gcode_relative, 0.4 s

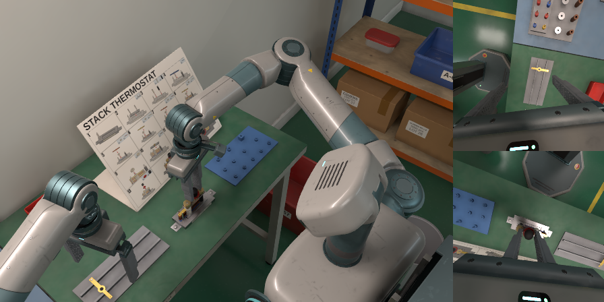R 496 -8 86, 0 0 -100, -32 95 0, 33. L 425 298 171, 0 0 -100, 90 43 0, 128. Base. Camera -79 407 1026, 49 -46 -74, -69 -72 -1

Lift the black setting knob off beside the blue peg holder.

T1 G91 G1 X-0.4 Y0.4 Z-0.1 A-0.2 B0.0 C-50.3 S32.5
